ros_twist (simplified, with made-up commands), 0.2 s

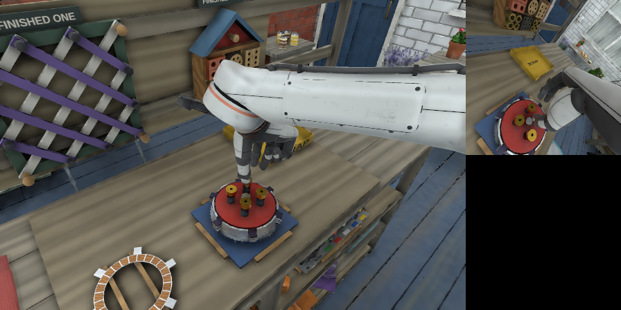R 588 26 170, 2 0 -100, 35 -94 1, 43, tips 21 33 177, 34 95 178, 9 98 178, -14 57 94, -30 55 85. Base. Camera 238 390 614, 59 -51 -63, -63 -77 3

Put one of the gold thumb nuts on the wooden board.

twist: {linear: {x: 0.018, y: 0.012, z: -0.001}, angular: {x: 0.01, y: -0.02, z: -0.99}}
gripper: {position: 0.035}
thumb: {thumb_x: 0.000, thumb_y: -0.001, thumb_z: 0.000}
index: {index_x: 0.000, index_y: -0.024, index_z: 0.000}
middle: {middle_x: 0.000, middle_y: -0.004, middle_z: 0.000}
ring: {ring_x: 0.000, ring_y: 0.000, ring_z: 0.000}
little: {little_x: 0.000, little_y: 0.000, little_z: 0.000}
cmd_vel: {linear: {x: 0.000, y: 0.000}, angular: {z: 0.00}}
